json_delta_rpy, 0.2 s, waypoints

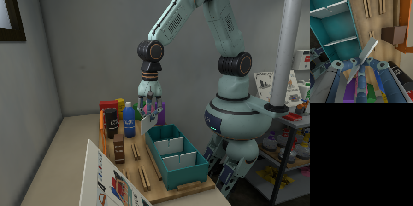R 458 115 175, 3 0 -100, 72 -70 2, 0, tips 0 -10 146, 6 4 145, -5 4 146. Base. Camera 616 726 455, -27 -90 -33, -96 29 0

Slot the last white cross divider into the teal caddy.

{"arm": {"position": {"x": -21.0, "y": 1.1, "z": -3.0}, "rotation": {"roll": 0.0, "pitch": 0.0, "yaw": -9.0}, "grip": 0.01, "thumb": {"thumb_x": 0.0, "thumb_y": 13.6, "thumb_z": -7.4}, "index": {"index_x": -15.4, "index_y": -9.0, "index_z": -11.0}, "middle": {"middle_x": 16.2, "middle_y": -10.4, "middle_z": -12.8}}, "base": {"forward": -0.1, "left": -0.2, "turn_left": 0.0}}
